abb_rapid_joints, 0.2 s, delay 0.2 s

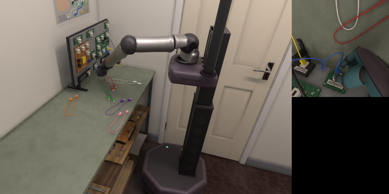R joints -24 90 -50 76 31 2 -138, 689 -217 943, 70 -71 -4, -9 -3 -100, 0, tips 16 37 124, 16 59 125, 7 45 63, -10 43 55, -22 42 50. Torso joints 864. Base. Camera 144 1252 1667, 9 -84 -53, -99 -15 7
MoveAbsJ [-24.4,89.8,-50.3,76.1,31.2,1.6,-138.2], vmax, fine, tool0;
g_MoveTo 0.0;
Set_thumb [16.3,37.1,123.9];
Set_index [15.7,58.7,125.2];
Set_middle [6.7,44.7,62.9];
Set_ring [-10.0,43.5,55.4];
Set_little [-22.4,41.6,50.5];
Set_torso [864.4];
Set_base [0.0,0.0,0.0];

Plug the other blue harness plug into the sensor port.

MoveAbsJ [-24.4,90.8,-51.7,74.0,31.7,3.4,-137.4], vmax, fine, tool0;
g_MoveTo 0.3;
Set_thumb [15.4,62.1,112.9];
Set_index [20.7,32.7,113.2];
Set_ring [-10.2,42.8,55.9];
Set_little [-22.1,41.6,50.4];
Set_base [0.0,0.1,0.0];
